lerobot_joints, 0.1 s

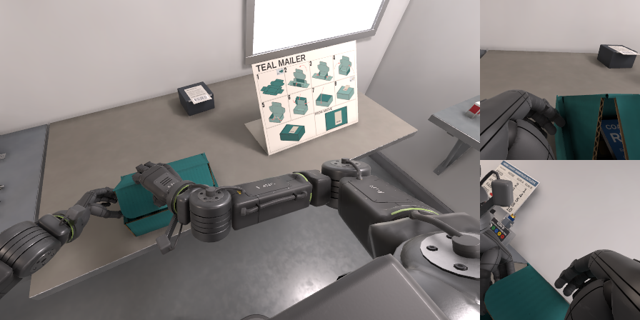R joints 48 31 -77 131 -9 -69 71, 452 42 167, 50 32 -80, 73 34 59, 48, tips 15 9 104, 18 70 105, 3 69 105, -10 70 102, -23 72 92. L joints 34 57 -56 117 34 -38 91, 505 127 86, 11 -70 -71, -98 -18 3, 51, tips 13 -8 105, 18 -72 105, 3 -71 105, -10 -72 102, -23 -73 92. Torso joints 764. Base. Camera 121 -32 582, 60 -27 -75, -41 -91 0
{"right_j1.pos": 47.8, "right_j2.pos": 31.3, "right_j3.pos": -76.6, "right_j4.pos": 131.0, "right_j5.pos": -9.5, "right_j6.pos": -68.8, "right_j7.pos": 70.9, "right_grip.pos": 60, "right_thumb_x.pos": 14.8, "right_thumb_y.pos": 8.5, "right_thumb_z.pos": 104.5, "right_index_x.pos": 17.7, "right_index_y.pos": 69.5, "right_index_z.pos": 105.2, "right_middle_x.pos": 3.0, "right_middle_y.pos": 69.4, "right_middle_z.pos": 104.8, "right_ring_x.pos": -10.4, "right_ring_y.pos": 70.2, "right_ring_z.pos": 101.9, "right_little_x.pos": -23.5, "right_little_y.pos": 71.8, "right_little_z.pos": 91.9, "left_j1.pos": 33.9, "left_j2.pos": 56.8, "left_j3.pos": -55.8, "left_j4.pos": 117.1, "left_j5.pos": 34.0, "left_j6.pos": -38.2, "left_j7.pos": 90.6, "left_grip.pos": 64, "left_thumb_x.pos": 13.5, "left_thumb_y.pos": -7.6, "left_thumb_z.pos": 104.6, "left_index_x.pos": 18.3, "left_index_y.pos": -71.8, "left_index_z.pos": 105.2, "left_middle_x.pos": 3.0, "left_middle_y.pos": -71.2, "left_middle_z.pos": 105.0, "left_ring_x.pos": -10.5, "left_ring_y.pos": -71.7, "left_ring_z.pos": 102.3, "left_little_x.pos": -23.1, "left_little_y.pos": -73.3, "left_little_z.pos": 92.2, "t1.pos": 764.4, "forward.pos": 0.0, "left.pos": 0.0, "turn_left.pos": 0.0}

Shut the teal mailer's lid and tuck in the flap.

{"right_j1.pos": 46.2, "right_j2.pos": 29.9, "right_j3.pos": -76.6, "right_j4.pos": 126.7, "right_j5.pos": -14.3, "right_j6.pos": -67.6, "right_j7.pos": 72.6, "right_grip.pos": 65, "right_thumb_x.pos": 15.4, "right_thumb_y.pos": 5.0, "right_thumb_z.pos": 104.6, "right_index_x.pos": 17.6, "right_index_y.pos": 69.4, "right_index_z.pos": 105.2, "right_middle_x.pos": 3.0, "right_middle_y.pos": 69.5, "right_middle_z.pos": 104.9, "right_ring_x.pos": -10.3, "right_ring_y.pos": 70.1, "right_ring_z.pos": 101.9, "right_little_x.pos": -23.4, "right_little_y.pos": 71.8, "right_little_z.pos": 91.9, "left_j1.pos": 34.1, "left_j2.pos": 56.4, "left_j3.pos": -56.2, "left_j4.pos": 116.4, "left_j5.pos": 34.3, "left_j6.pos": -38.4, "left_j7.pos": 90.2, "left_grip.pos": 63, "left_thumb_x.pos": 10.0, "left_thumb_y.pos": -7.2, "left_thumb_z.pos": 104.5, "left_index_x.pos": 16.0, "left_index_y.pos": -70.5, "left_index_z.pos": 105.3, "left_middle_x.pos": 3.0, "left_middle_y.pos": -71.4, "left_middle_z.pos": 105.0, "left_ring_x.pos": -10.4, "left_ring_y.pos": -71.9, "left_ring_z.pos": 102.3, "left_little_x.pos": -23.1, "left_little_y.pos": -73.2, "left_little_z.pos": 92.2, "t1.pos": 763.8, "forward.pos": 0.0, "left.pos": 0.1, "turn_left.pos": 0.0}
